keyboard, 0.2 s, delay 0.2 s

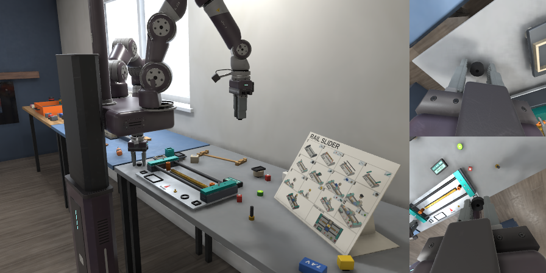R 124 210 1149, 1 100 0, 30 0 -95, 25. L -349 553 1624, 0 100 0, 100 0 -6, 42. Base. Camera 567, 0 24 97, 100 1 0

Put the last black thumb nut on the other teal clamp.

R> x25 L> x42
